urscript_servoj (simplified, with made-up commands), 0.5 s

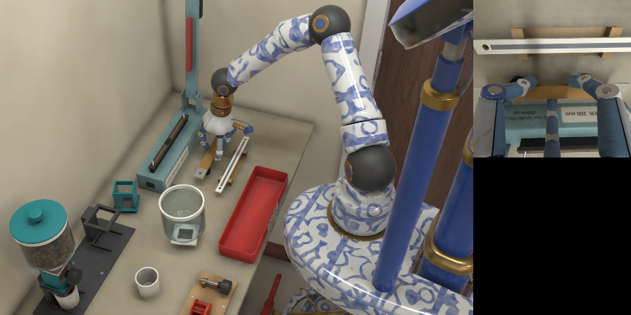R joints 46 49 46 106 -49 39 -45, 541 -87 827, 14 4 -99, 33 94 9, 46, tips 0 -35 147, 31 17 147, -19 11 152. Torso joints 515. Base. Camera -165 931 2022, 37 -60 -71, -85 -52 -1
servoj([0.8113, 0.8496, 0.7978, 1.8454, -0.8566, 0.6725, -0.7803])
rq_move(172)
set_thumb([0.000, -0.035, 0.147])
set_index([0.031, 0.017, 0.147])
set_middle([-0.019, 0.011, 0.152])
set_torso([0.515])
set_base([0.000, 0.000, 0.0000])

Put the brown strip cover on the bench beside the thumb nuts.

servoj([0.7842, 0.8788, 0.7550, 1.8468, -0.8903, 0.6291, -0.7558])
rq_move(199)
set_thumb([0.000, -0.035, 0.146])
set_index([0.031, 0.017, 0.146])
set_middle([-0.014, 0.009, 0.150])
set_base([0.000, 0.000, 0.0001])
